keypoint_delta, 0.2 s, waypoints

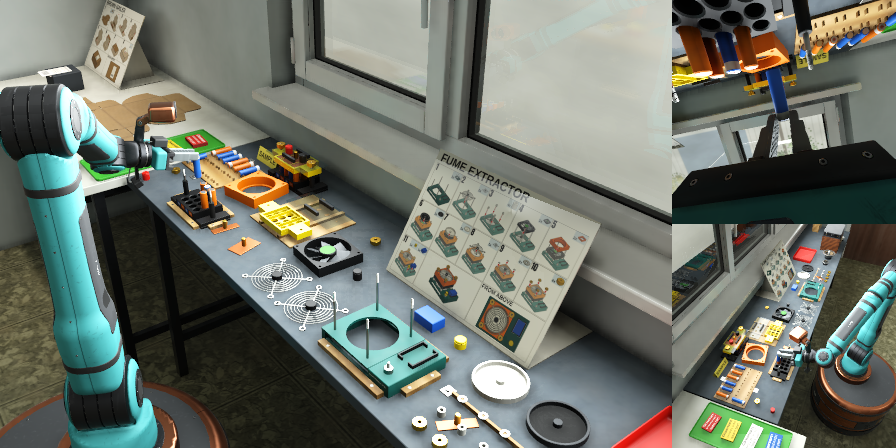R -393 746 1691, 79 26 55, -57 0 82, 17. Base. Camera 894, -1 49 87, 100 2 0

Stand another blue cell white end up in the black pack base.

R500509500492496514511496486 B500500500
